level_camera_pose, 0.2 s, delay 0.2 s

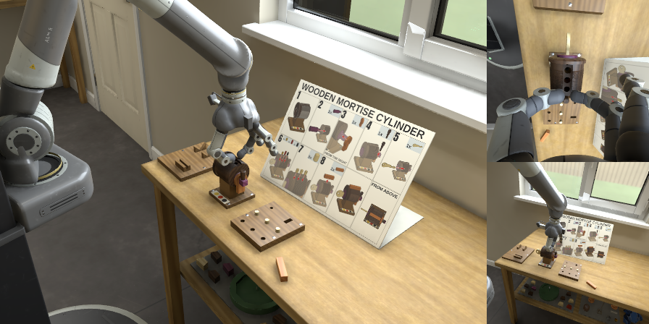R -17 667 1109, 3 100 7, 81 -6 59, 9, tips 0 -18 158, 30 100 173, 0 14 160, -30 100 174. Camera 1597, 0 52 85, 100 0 0
R496667527503600507581494559009t500500500i500500500m500500500r500500500

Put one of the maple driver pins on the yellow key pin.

R497664525503600507581494559014t500498500i500523485m500503500r500523484
